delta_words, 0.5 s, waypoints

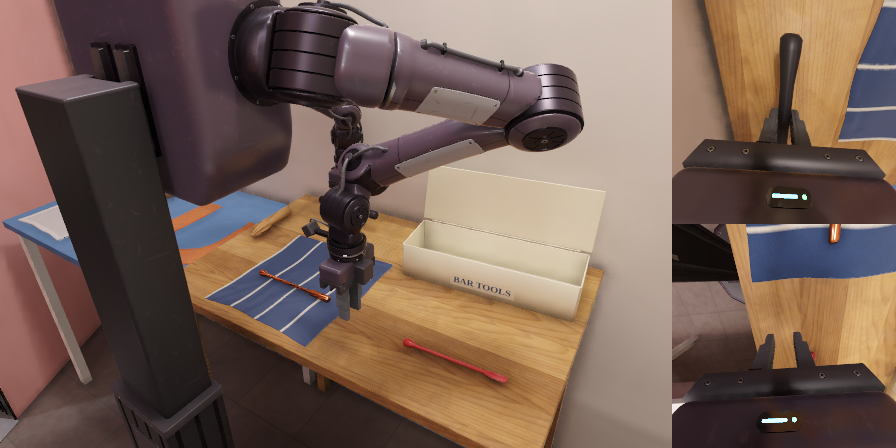R -4 564 707, 0 100 0, 58 0 81, 26. L 4 598 1211, 0 100 0, -62 0 -78, 17. Base. Camera 659, -3 48 88, 100 5 0

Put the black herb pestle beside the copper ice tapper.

R right 176 down 16 near 45 ccw 2 open 5 L left 85 up 2 near 178 ccw 1 close 17 B500500500
